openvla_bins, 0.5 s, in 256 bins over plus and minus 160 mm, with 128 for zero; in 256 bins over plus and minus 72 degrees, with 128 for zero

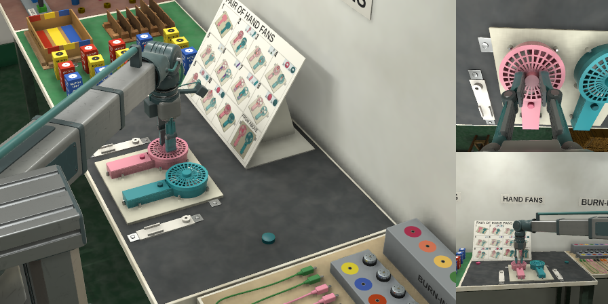R -144 -24 1818, 1 81 58, 48 51 -71, 21. Camera 1084, -1 -82 -58

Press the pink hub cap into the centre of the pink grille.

128 125 126 128 128 128 94
